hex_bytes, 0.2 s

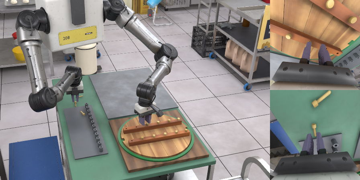R -326 1092 1747, -2 100 9, 98 0 22, 13. L 64 1048 1474, 0 100 1, -85 0 -53, 24. Base. Camera 1982, 1 51 86, 100 -1 0

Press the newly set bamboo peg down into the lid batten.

800800800800800800DDD7FD8006D4800800800BD6800800800
